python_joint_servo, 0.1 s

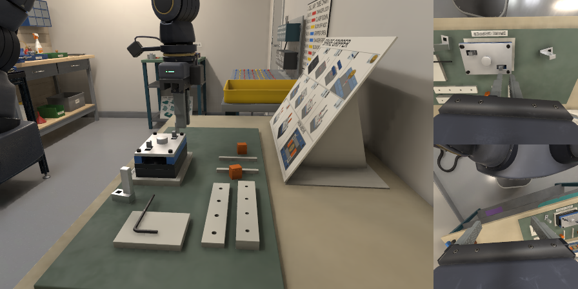R joints -48 -4 -9 113 -16 84 43, 274 -121 320, 0 0 -100, 0 100 0, 110. L joints 17 28 7 103 -31 49 16, 448 309 104, 0 0 -100, -12 99 0, 15. Torso joints 535. Base. Camera 693 -208 266, -29 89 -36, 95 31 -1
right.servo_j([-0.838, -0.065, -0.153, 1.976, -0.280, 1.463, 0.750])
right.gripper.move(0.110)
left.servo_j([0.291, 0.489, 0.115, 1.797, -0.534, 0.859, 0.286])
left.gripper.move(0.015)
torso.move(0.535)
base.move(0.000, 0.000, 0.000)

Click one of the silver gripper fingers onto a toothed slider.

right.servo_j([-0.838, -0.065, -0.154, 1.976, -0.280, 1.463, 0.749])
left.servo_j([0.194, 0.457, 0.137, 1.840, -0.534, 0.893, 0.367])
left.gripper.move(0.024)
